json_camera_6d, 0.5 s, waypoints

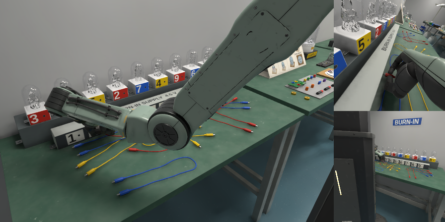R -244 82 901, -18 66 73, 86 -26 45, 0, tips 21 43 129, 25 67 131, 8 54 75, -14 52 67. Base. Camera 554, 0 -86 -51
{"arm": {"position": [-0.244, 0.082, 0.901], "rotation": [-0.486, -0.701, 0.522, 0.855, -0.259, 0.449], "gripper": 0.000, "thumb": [0.021, 0.043, 0.129], "index": [0.025, 0.067, 0.131], "middle": [0.008, 0.054, 0.075], "ring": [-0.014, 0.052, 0.067]}, "base": [0.000, 0.000, 0.000]}

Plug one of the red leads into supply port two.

{"arm": {"position": [-0.247, 0.080, 0.904], "rotation": [-0.472, -0.705, 0.529, 0.864, -0.250, 0.436], "gripper": 0.000, "thumb": [0.025, 0.062, 0.118], "index": [0.029, 0.049, 0.119], "middle": [0.008, 0.054, 0.075], "ring": [-0.014, 0.052, 0.067]}, "base": [0.000, 0.000, 0.000]}
